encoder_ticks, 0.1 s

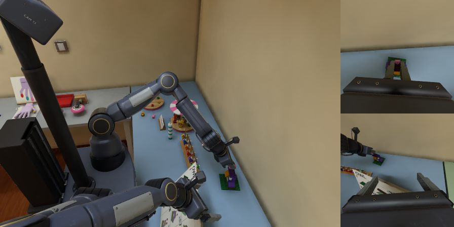R joints 102 19 109 138 94 -22 53, 413 -217 338, 68 18 -71, 25 -97 0, 110. L joints 4 66 26 83 80 -35 74, 652 45 145, 56 -9 -82, -17 -99 -1, 15. Torso joints 576. Base. Camera 236 -565 987, 14 78 -61, 98 -18 -1
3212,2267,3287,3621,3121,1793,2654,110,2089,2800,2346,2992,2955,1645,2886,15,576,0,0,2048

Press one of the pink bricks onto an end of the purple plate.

3212,2267,3287,3621,3121,1793,2654,110,2075,2823,2349,2975,2953,1660,2863,0,576,0,0,2048
